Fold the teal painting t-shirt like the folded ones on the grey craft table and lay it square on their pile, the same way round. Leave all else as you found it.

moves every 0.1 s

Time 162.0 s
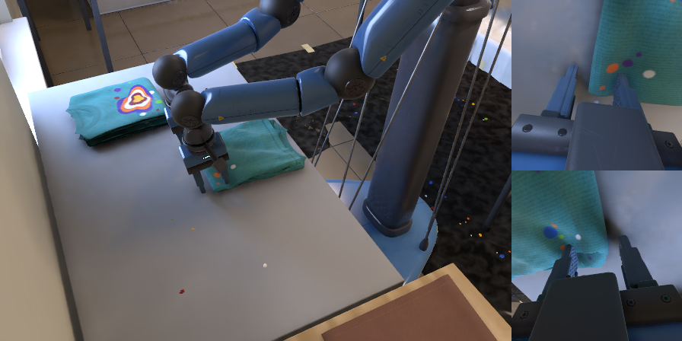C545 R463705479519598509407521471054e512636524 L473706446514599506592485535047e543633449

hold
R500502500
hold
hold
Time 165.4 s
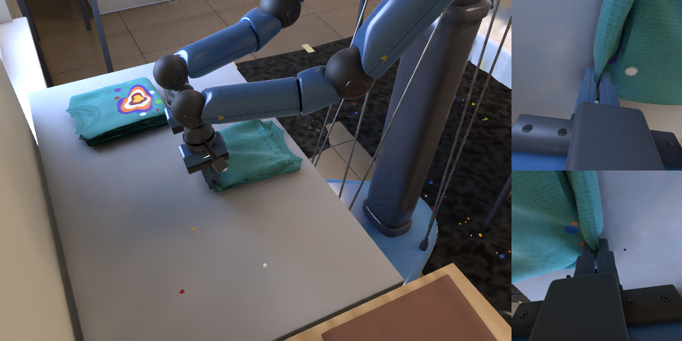C545 R463705479519598508407520471008e512636524 L473706446514599506592485535007e543632449

hold
hold
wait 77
R500501501500500502500 L501501500500501501500
R500497501499500505500 L501497500499502503500
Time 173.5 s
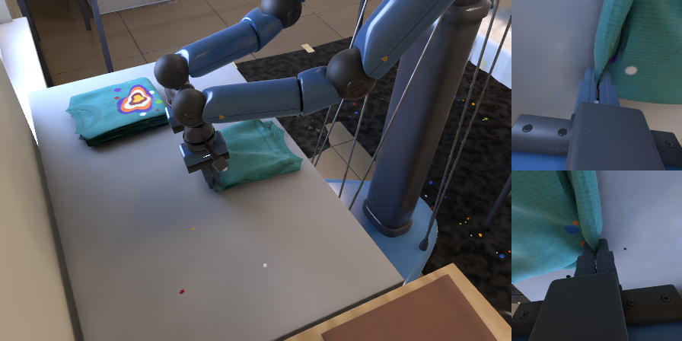C545 R463705479518598508407520470007e513636525 L473705446514599506593485535007e544633449

R500491501498500507500 L502491501498502504500
R501485502497500508500 L502485501498502505500
R501482501497500508500 L501481501498503506500
R501481500497500508500 L501479501497503507500
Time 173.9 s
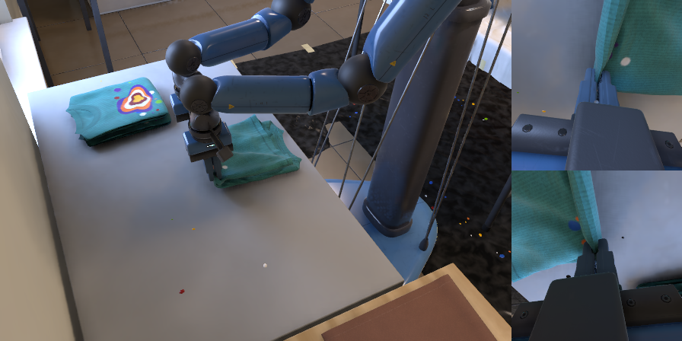C545 R463698479505600503405506470006e520640529 L474698446505600502595495532007e550636450

R500479500496499509500 L500478500497502508500
R500477500496499510500 L500477500497500508500
R499475500496499510500 L500475500496499509500
R499473500497499510500 L500473500496499511500
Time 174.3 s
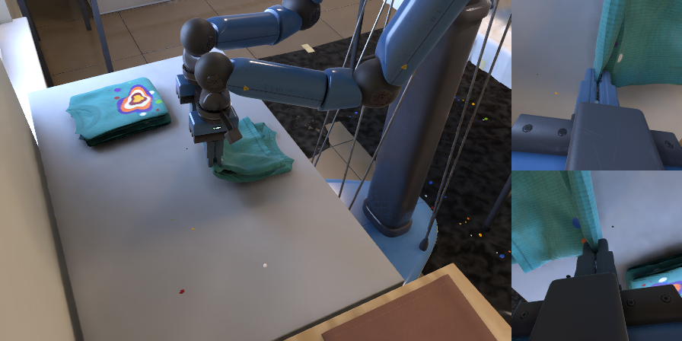C545 R463687479490599497406490468006e526642534 L474687446491600497594510532007e557640452

R499472499497499511500 L500471500496499511500
R499471499496499511500 L500471500496499511500
R498470500496499510500 L500471500497499511500
R497471500497498510500 L499471500497499510500
